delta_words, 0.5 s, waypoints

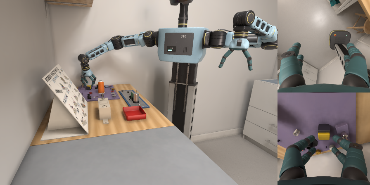R -404 348 1391, 6 94 33, -99 0 17, 43, tips 19 -30 131, 19 30 131, -19 30 131, -19 -30 131. L 488 114 864, 0 100 0, -86 0 51, 112, tips 19 66 131, 19 -66 131, -19 -66 131, -19 66 131. Base. Camera 406, 1 29 96, 100 -2 0

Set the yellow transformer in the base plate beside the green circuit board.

R down 14 tipaway 0 open 1i500501500m500500500r500500500 L right 0 tipaway 0 B500500500
